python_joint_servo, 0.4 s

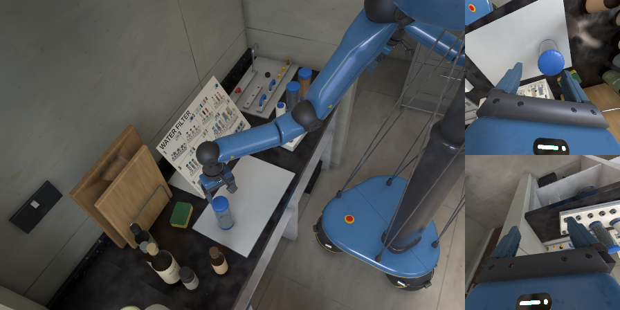R joints -26 -17 127 0 -92 0, 355 -82 992, 27 13 -95, -43 90 0, 94. L joints 84 29 67 0 -96 -81, 133 738 965, 0 -1 -100, -6 100 -1, 78. Torso joints 829. Base. Camera -513 856 1988, 59 -17 -79, -44 -89 -13
right.servo_j([-0.452, -0.304, 2.209, -0.001, -1.602, 0.002])
right.gripper.move(0.094)
left.servo_j([1.471, 0.499, 1.176, 0.003, -1.681, -1.411])
left.gripper.move(0.078)
torso.move(0.829)
base.move(0.000, 0.000, 0.000)

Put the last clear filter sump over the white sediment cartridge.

left.servo_j([1.492, 0.550, 1.062, 0.000, -1.611, -1.390])
